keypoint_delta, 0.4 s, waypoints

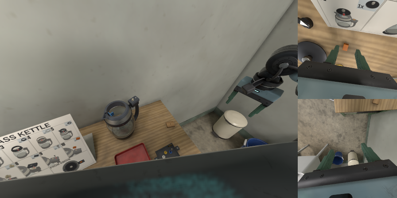R 390 341 282, 1 100 0, -59 1 81, 80. L -574 602 -75, 0 100 -1, 92 1 40, 48. Base. Camera 642, 0 72 70, 100 0 0

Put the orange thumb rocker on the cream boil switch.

R500501501 L497502499489499494514500506 B500500500
